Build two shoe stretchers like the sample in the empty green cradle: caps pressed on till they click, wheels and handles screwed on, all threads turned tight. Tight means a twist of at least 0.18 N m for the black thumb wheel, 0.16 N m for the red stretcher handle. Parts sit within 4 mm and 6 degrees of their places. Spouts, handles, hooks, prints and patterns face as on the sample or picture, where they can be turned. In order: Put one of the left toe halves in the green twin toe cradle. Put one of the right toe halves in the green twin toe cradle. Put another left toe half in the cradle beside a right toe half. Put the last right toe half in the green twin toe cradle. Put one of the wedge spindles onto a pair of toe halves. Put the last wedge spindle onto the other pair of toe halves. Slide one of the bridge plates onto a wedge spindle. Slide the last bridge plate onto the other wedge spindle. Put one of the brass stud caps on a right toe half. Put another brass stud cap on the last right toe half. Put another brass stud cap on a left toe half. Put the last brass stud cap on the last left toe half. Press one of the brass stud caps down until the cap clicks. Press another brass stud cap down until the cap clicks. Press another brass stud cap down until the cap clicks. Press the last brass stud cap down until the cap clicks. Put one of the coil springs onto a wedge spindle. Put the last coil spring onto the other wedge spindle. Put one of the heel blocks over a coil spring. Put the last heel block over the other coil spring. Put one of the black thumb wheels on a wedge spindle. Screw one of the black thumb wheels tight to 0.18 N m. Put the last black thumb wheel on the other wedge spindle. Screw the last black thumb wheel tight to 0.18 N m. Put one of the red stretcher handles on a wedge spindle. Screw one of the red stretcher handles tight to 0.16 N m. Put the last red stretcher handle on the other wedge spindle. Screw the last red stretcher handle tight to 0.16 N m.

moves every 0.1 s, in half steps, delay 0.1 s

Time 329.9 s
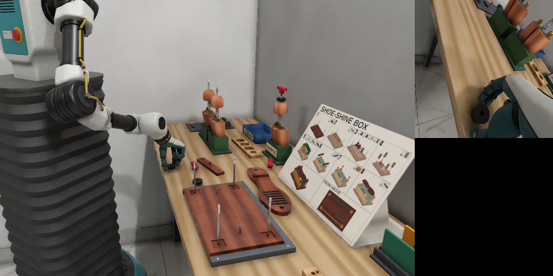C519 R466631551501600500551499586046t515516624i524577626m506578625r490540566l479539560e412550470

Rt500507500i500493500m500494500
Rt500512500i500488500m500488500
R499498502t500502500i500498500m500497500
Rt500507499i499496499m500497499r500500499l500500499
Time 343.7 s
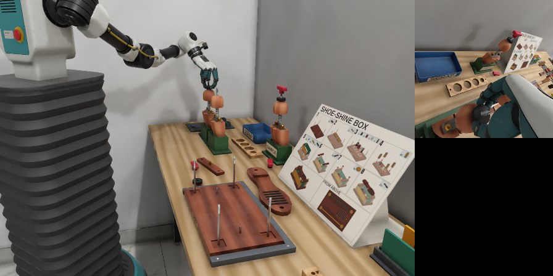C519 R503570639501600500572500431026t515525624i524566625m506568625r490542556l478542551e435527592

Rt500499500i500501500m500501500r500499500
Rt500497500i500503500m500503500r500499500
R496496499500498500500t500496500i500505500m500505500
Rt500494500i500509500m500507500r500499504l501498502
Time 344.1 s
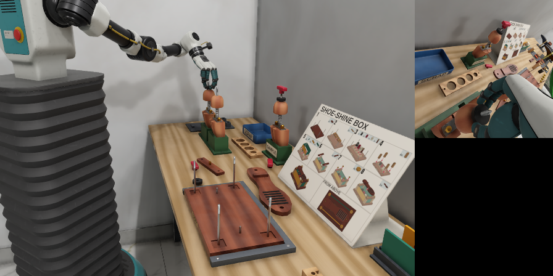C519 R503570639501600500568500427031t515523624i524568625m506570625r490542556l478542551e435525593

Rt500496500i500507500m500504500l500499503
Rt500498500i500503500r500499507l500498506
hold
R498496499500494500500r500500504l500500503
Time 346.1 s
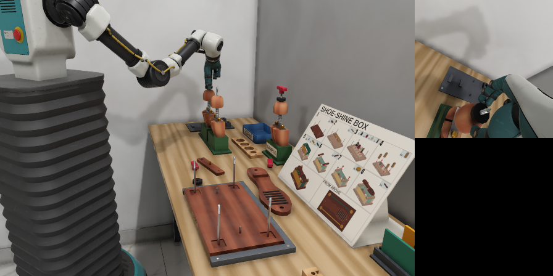C519 R503570639501600500479500598042t515518624i524575625m506575625r490540566l478539560e454542564

R496494499500424503500
R497496498500434500500
R498494499500444500500t500509500i500490500m500491500
R496496499500458500500t501504500i500498500m500499500
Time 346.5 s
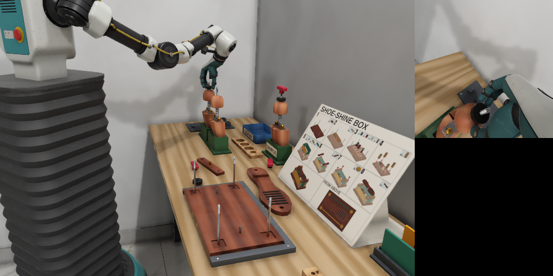C519 R503570639500600500434500575038t515520624i524573626m506573625r490540566l478539560e460526574

R496494499500474500500t500502500i500498500m500498500
R495496496500492500500i500499500m500495500
R497496498501510498500t500499500i500499500m500495500
R495498496498530499500m500495500
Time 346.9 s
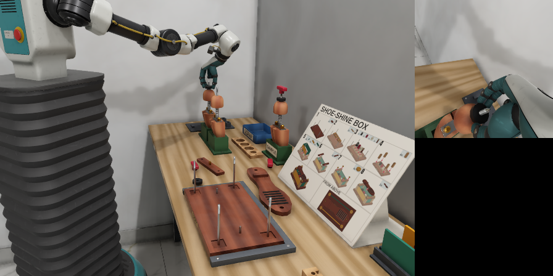C519 R503570639500600501428499569032t515522624i524570626m506568625r490540566l478539560e460521576

R495496496498546499500t501506499i499497499m500499499
R496496499500550500500t501514498i499493499m500495498r500500497l501500498
R496496499502554501500t502518496i499491498m500493497
R496496499500574500500t502512497i499493498m500495498r500500497l501500497
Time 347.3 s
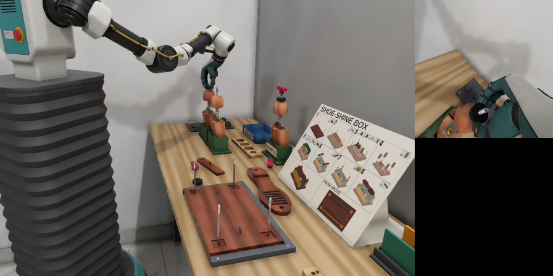C519 R503570639500600500457500590027t514526624i524568625m506566625r490540564l479539558e457536567

R496498499498596499500t502513497i499491498m500493498r500500497
R494496501500606500500t503514497i499490498r500500497l501500498
R494496501500610500500t503516496m500492498r500500497l500500498
R497498500500610500500t504519495i498489497m500492497r500500497l500500498
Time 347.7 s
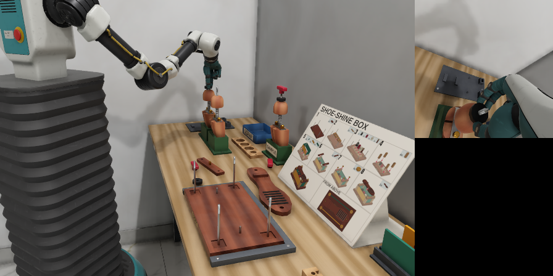C519 R503570638500600500530500595026t514525624i524567625m506565625r490540561l479539555e445550562

R497498500500608500500l500500498
R497498500497608500500r500501497l500501498
R497498500497610500500l500501498
R497498500497610500500
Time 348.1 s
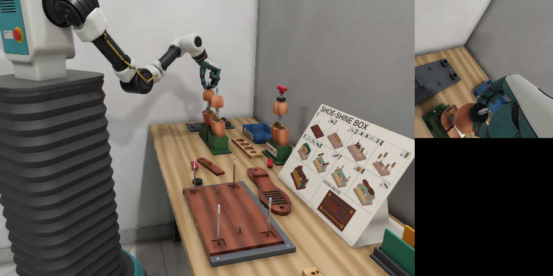C519 R503570638499600501589500545026t514525624i524567625m506565624r490541557l479540552e432552572

R496496502497610500500
R496496502496608499500r499501499l500501499
R497496500496606499500
R496496499497592500500
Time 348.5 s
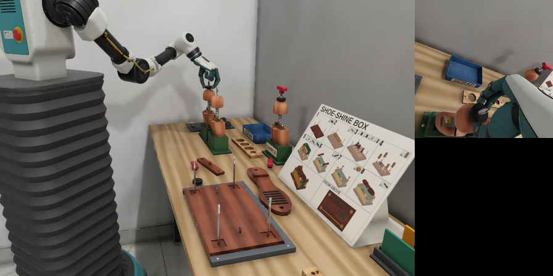C519 R503570639500600501595500468026t514525624i524567625m506565624r490541556l478541551e430540585

R496496499499576502500t505520495r500502499
R496496499499566502500t504518495i499490497m500494498r500501500
R497496498500544500500t502508498i499496499m500497499
Rt499500500i500501500m500501500r500499500
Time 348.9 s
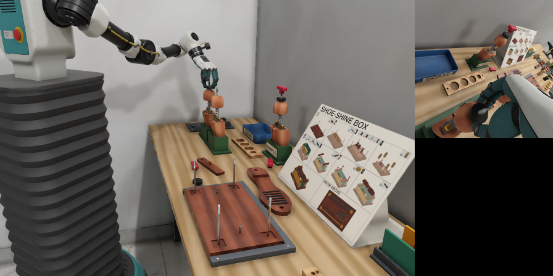C519 R503570639500600500571500430026t514525624i524567625m506565625r490542556l478541551e435528592

R497496498500502500500t500497500i500503500m500503500r500499500
Rt500496500i500504500m500504500
Rt501494500i500506500m500508500r500499502l500499501
Rt501496500r500499506l501498505
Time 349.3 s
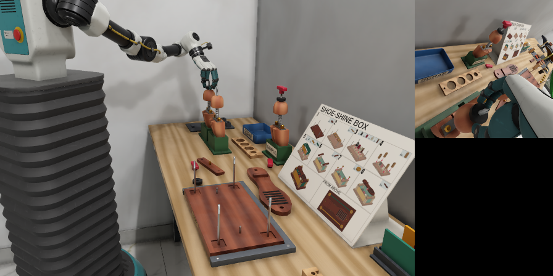C519 R503570638500600500569500427036t514520624i524572625m506570625r490541556l478541551e436525593

Rt501498500r500499505l500499504
R497496500500498500500m500502500
R497496500500480500500r500500502l500500502
R497496500500452500500r500500502
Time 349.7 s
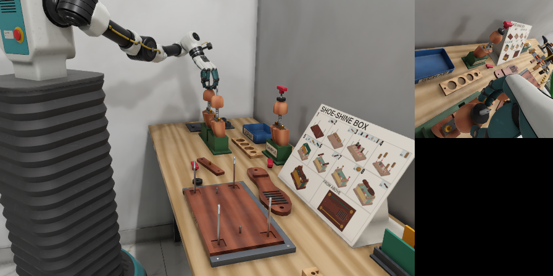C519 R503570639500600500573501432041t515518624i524575625m506575625r490540562l478540556e435527592

R497498498498436499500r500500502
R497498498501426498500r500500502l501500502
R496496499501412498500r500500502
R496496499500400500500r500500502
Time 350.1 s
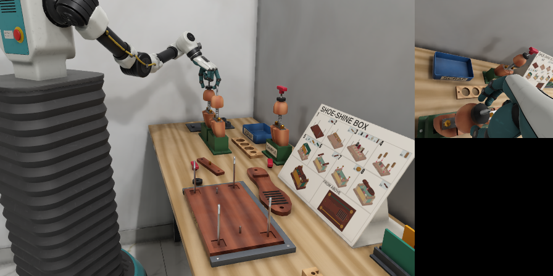C519 R503570639500600500598500480042t515518624i524575625m506575625r490540564l479540558e430543583

R498496499500396500500l500500501
R498496499501396498500r500500501
R498496499501396498500
R497496500500396500500
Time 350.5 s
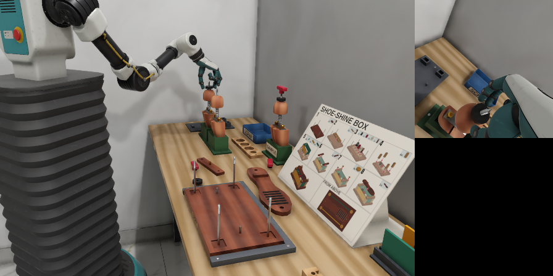C519 R503570639500600500585500553042t515518624i524575625m506575625r490540566l478540559e432552571

R497496500500394500500
R496496499500396500500
R497496498502396501500
R498496499502396501500
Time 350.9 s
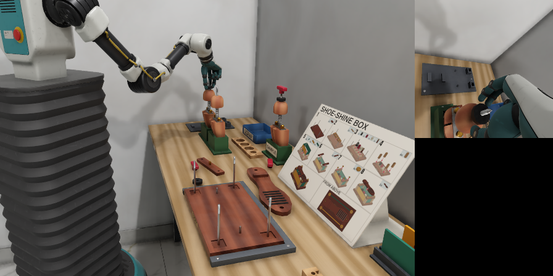C519 R503571639501600500522500597042t515518624i524575625m506575625r490540566l478540559e446549563

R498496499500396503500
R498494499500402503500
R497492500502418501500
R496494499500434500500
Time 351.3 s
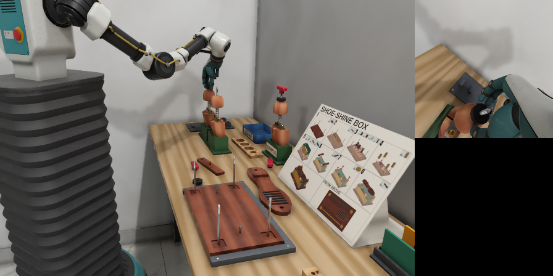C519 R503571639500600500455500589042t515518624i524575625m506575625r490540566l478540559e457535568

R496496499500442500500t500506500i499494500m500495500
R497496498500454500500t500502500i499499500m500500501
R497494498500468500500t501508499i499496500m500497500r500500499l500500499
Rt500504500i500495500m500495500r500500501l500500501
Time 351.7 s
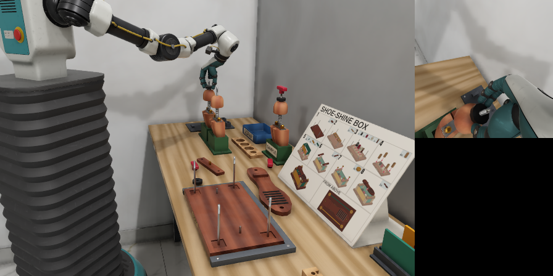C519 R503571639500600500427500568035t515522624i523572625m506573625r490540566l478540559e460520577

R494494498500504500500i500495500m500495500r500500501
R495498496498526499500t500497501i501500500m500495500
R497498498498540499500t500501500i500499500m500499500
R497496498500548500500t501509498i500495499m500497499r500500498l501500499
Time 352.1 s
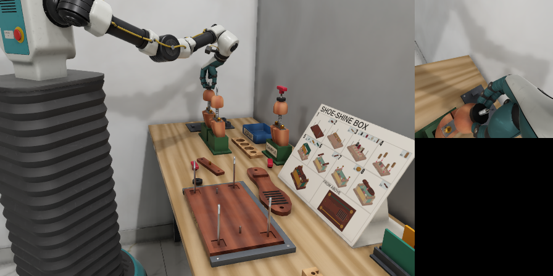C519 R503570639500600499435501576031t515523625i524569626m506568625r490540567l478540560e460524575

R494496498503550500500t501517496i499491498m500494498r500500497l501500497
R496496499501564498500t502517495i499491497m499493497r500500497
R496496499498586499500t503517496i498489497m499492497r500500497l501500497
R494496501500604500500t504518495i498489497r500500497
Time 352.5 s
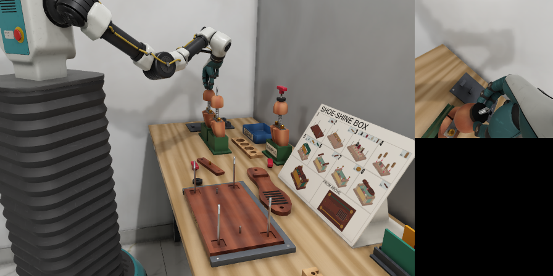C519 R503570638500600499483501598026t514526624i524568625m506566625r490540563l479540557e453543564

R494496501500608500500t504519495i498488497m500492497r500500497l500500498
R497496500500608500500r500500497l500500498
R497496500500608500500r500500497l500500498
R497496500498610499500
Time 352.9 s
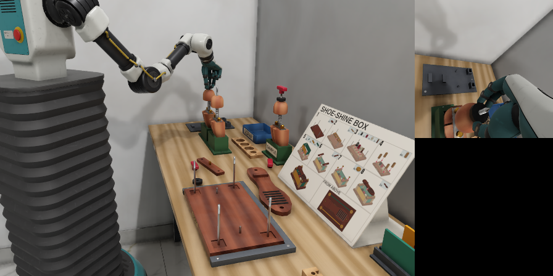C519 R503570638499600500558500581026t514526624i524568625m506566624r490540560l479540554e439552565

R497496500498610499500r500501498l500501498
R497496500498610499500
R497496500497610500500
R496496502497608500500r499501499l500501499
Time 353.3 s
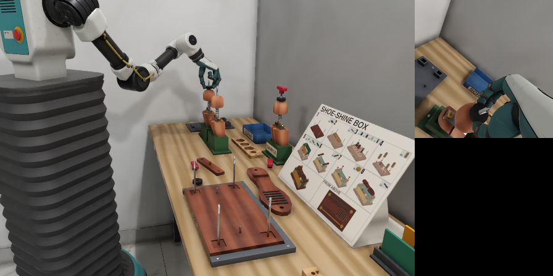C519 R503570638499600501599501514026t514526624i524568625m506566624r490541558l479541552e429549577

R496496502497610500500
R497496500496598499500
R498496499496580499500m500493498r500501499l500501499
R497496500500568500500
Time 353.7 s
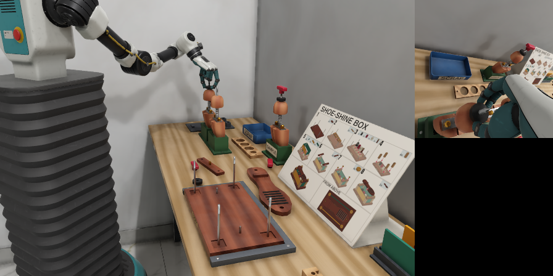C519 R503570639500600500584500446026t514526624i524568625m506566624r490541557l478542552e433534589

R496496499500556500500t502513497i499492498m500495498
Rt501503500i500498500m500499500l500499500
R497496498t500498500i500502500m500501500r500499501l500499501
R497496498t500497500i500504500m500504500
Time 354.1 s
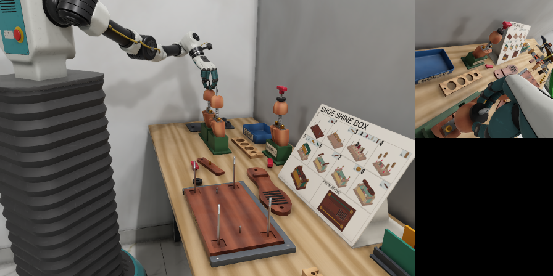C519 R503570639500600500569500427029t514524624i524568626m506567625r490542556l478542551e436524593

Rt500495500i500506500m500507500r500499502
Rt501495500i500505500m500507500r500500503l501498503
Rt501497500r500499503l501499502
Rl501498503
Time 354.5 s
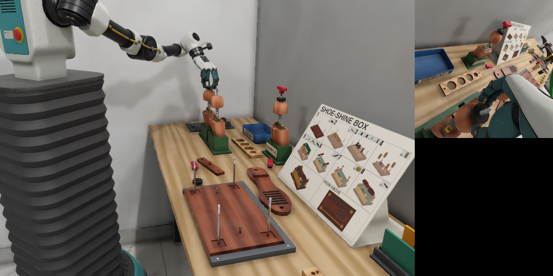C519 R503570639500600500569500427040t515519624i524574625m506574625r490541560l478540554e436524593

R496496499500492500500r500501504l501499505
R496496499500468500500r500501504
R497498498501446498500r500500504
R495498496501436498500r500500502
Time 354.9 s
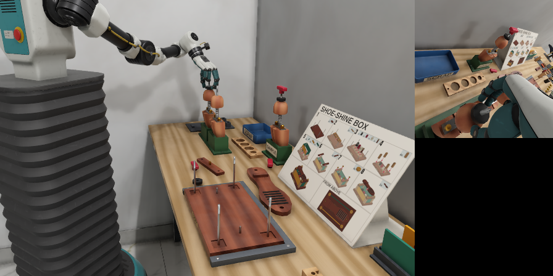C519 R503571639500600500583500444041t515519624i524575625m506574625r490541564l479539559e433533589

R497496498500424500500r500500502l500500501
R498496499500408500500r500500501
R498496499501400498500
R497496498501396498500
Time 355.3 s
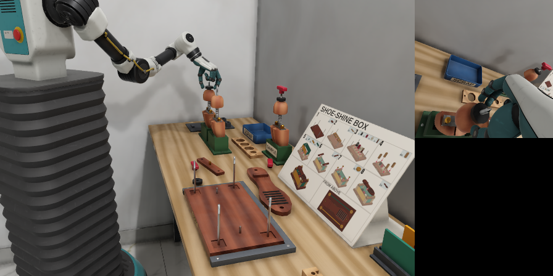C519 R503571639500600500600500505041t515519624i524575625m506575625r490541566l479539560e429547578

R498496499500396500500
R498496499500396500500
R497496500500394500500
R497496500501394498500
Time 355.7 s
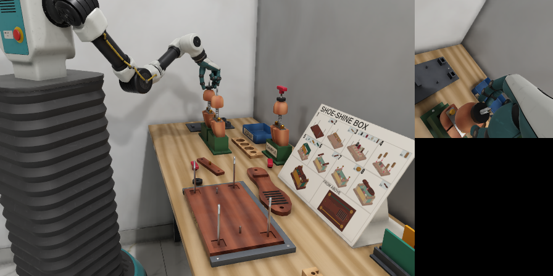C519 R503571638500600500568500573041t515519624i524575625m506575625r490541566l479539560e436553567

R497496500502394501500
R496494499502396501500
R498494499502398501500
R498496499499398502500
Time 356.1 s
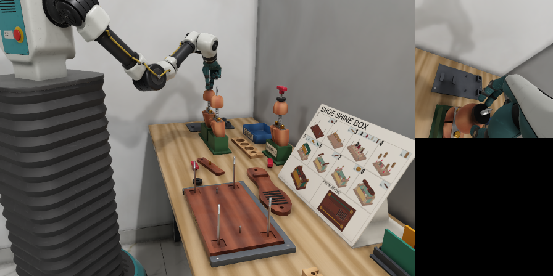C519 R503571638501600500498500600041t515519624i524575625m506575625r490541566l479539560e450546562

R497494500499408502500
R496492499502422501500
R497494498502432501500
R497496498500444500500t500511500i500490500m500490500
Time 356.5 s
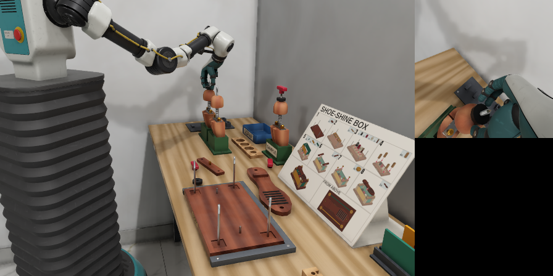C519 R503571638500600500442500581041t515519624i524575625m506575625r490541566l479539560e459530571

R496494499500458500500t500504500i500498500m500499500
R496494499500474500500t500502500i500497500m500498500
R497494498501492498500t500502500i499498500m500499500
R497496498501514498500t501511498i499493499m500494499r500500498l500501498
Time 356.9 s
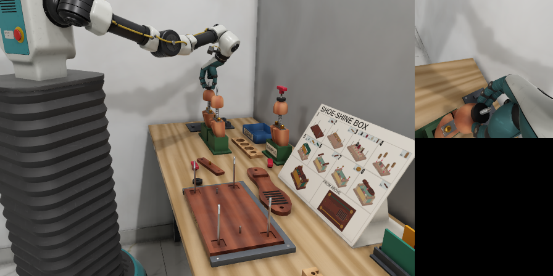C519 R503570639500600500426500567032t515523624i524570626m506571625r490541566l479539560e460520577

R497498498498534499500t502518496i499490498m500491498r500500497l501500497
R495498496500546500500l501500497
R494496498500552500500t502517495i499489497m500492497r500500497l501500497
R496496499500560500500t502519494i498489497m500491497r500500497
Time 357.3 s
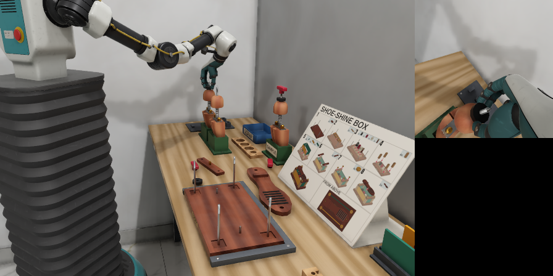C519 R503570638500600500450500586027t514526624i524568625m506568625r490541562l479539556e458534569

R496498499500580500500t503520494i498488497l500500498
R496498499500598500500i498489497r500500497l500500498
R496498499500606500500l500501498
R496498499500608500500r500501497l500501498
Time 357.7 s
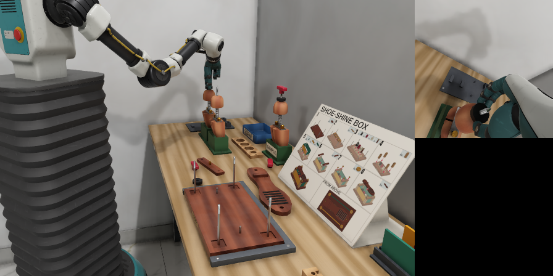C519 R503570638500600500514500599027t514526624i524568625m507568625r490540559l479540553e448548562

R496498502499610502500
R497498500499610502500
R497498500498610499500m499491497r499501499l500501499
R497498500497610500500
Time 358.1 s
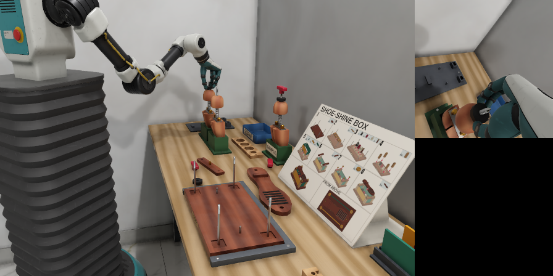C519 R503570638500600501581500558027t514526624i524568625m506568625r490542557l479541552e433553569

R497498500497610500500
R497498500497610500500t504520494r500501499l500501499
R496498502497608500500
R496496499497602500500
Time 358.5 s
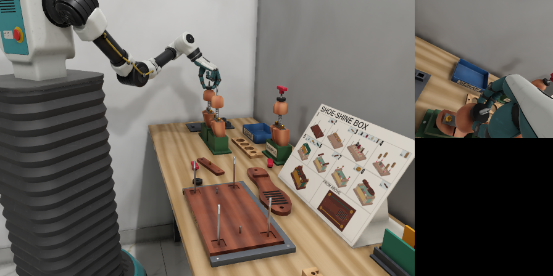C519 R503571639500600502598501482027t515526624i524568625m506567624r490543556l478542551e429544582

R496496499497590500500
R497496500497574500500
R497496500499564502500t502516496i499491498m500494498
R497496498500540500500t501506499i500496499m500498499
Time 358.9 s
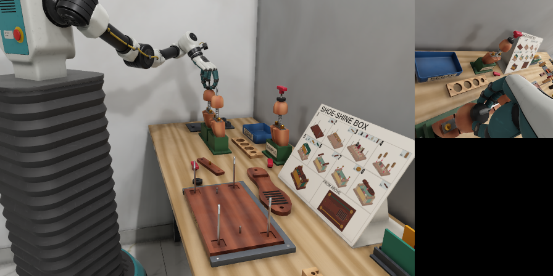C519 R503571639500600500576500435027t515526624i524568625m506567624r490543556l478542551e433531590

R497496498500512500500t500499500i500501500m500501500
Rt500497500i500503500m500503500
Rt500496500i500505500m500505500
Rt500495500i500506500m500506500r500498503l500499501
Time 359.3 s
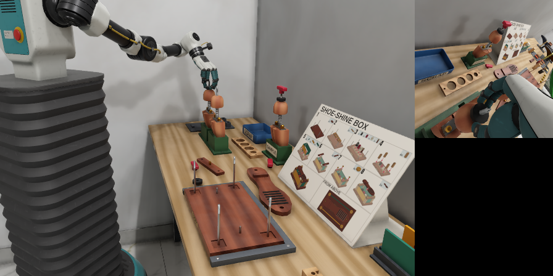C519 R503570639500600500568500427033t515522624i524571625m506570625r490543556l478542551e436525593

Ri500504500r500498506l501498505
R496496499500496500500r500498506l500498504
R496496499500474500500m500501501r500500503l501498506
R496496499500450500500r500500502
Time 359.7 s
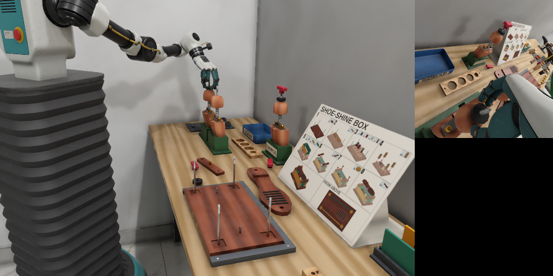C519 R503570639500600500574500433041t515519624i524575625m506575625r490540562l478540556e435528592

R497498498500436500500r500500502l501500504
R497498498501424498500r500500502l500500502
R497498498501410498500r500500502
R497496498500400500500r500500502
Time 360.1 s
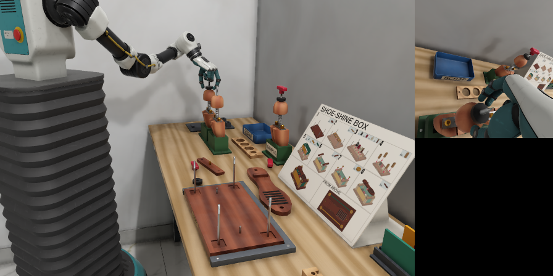C519 R503571638500600500596500473042t515518624i524575625m506575626r490540564l479539559e431540585

R498494499500396500500
R498496499501394498500
R497496500501396498500
R497496500501396498500
